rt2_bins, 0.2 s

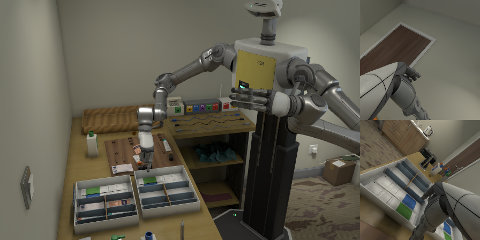R 573 -221 97, 14 -6 -99, 42 91 1, 69, tips 9 -8 133, 16 108 135, 7 47 80, -11 44 71. L 592 327 609, 54 -84 -2, -79 -50 -35, 104, tips 9 10 133, 25 -112 135, 7 -113 135, -11 -113 131. Base. Camera 1276 918 930, -56 -71 -41, -79 62 1

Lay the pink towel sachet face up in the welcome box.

0 135 95 127 130 127 128 93 128 128 128 128 126 128 128 128 128 128 128 128 128 128 128 128 128 128 0 128 128 128 128 128 128 128 128 128 128 128 128 128 128 128
